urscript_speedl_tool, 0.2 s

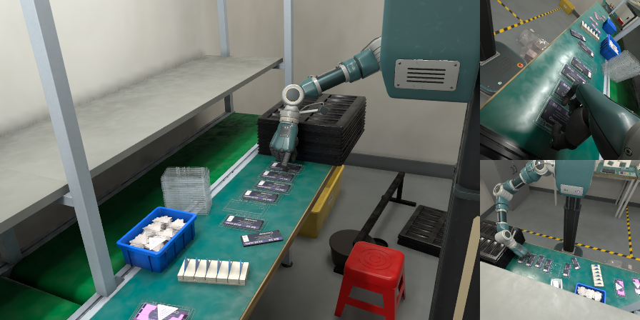R 126 588 1203, 5 99 13, -42 14 -90, 27, tips 17 18 107, 17 74 108, 6 45 62, -11 42 56, -22 42 51. Base. Camera 598, -2 42 91, 100 6 0

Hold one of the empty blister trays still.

speedl(in_tool([0.001, -0.001, -0.042, -0.01, 0.00, -0.04]), a=5)
rq_move(172)
set_thumb([-0.002, -0.008, 0.000])
set_index([-0.006, 0.014, 0.000])
set_middle([0.000, -0.001, 0.028])
set_ring([0.000, -0.010, 0.026])
set_little([0.001, -0.006, 0.021])
set_base([0.000, 0.000, 0.00])
